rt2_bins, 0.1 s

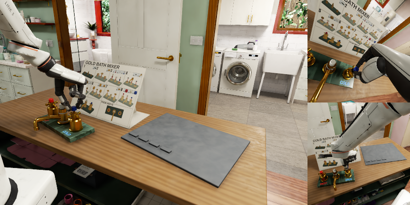R 567 20 137, 1 0 -100, 71 -71 1, 7, tips 21 46 176, 22 83 178, 10 64 89, -14 60 80, -31 60 72. Base. Camera -191 -369 464, 93 6 -36, 8 -100 2

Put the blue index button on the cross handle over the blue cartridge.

0 128 129 127 128 128 128 255 128 128 128 128 128 128 128 128 128 128 128 128 128 128 128 128 128 128
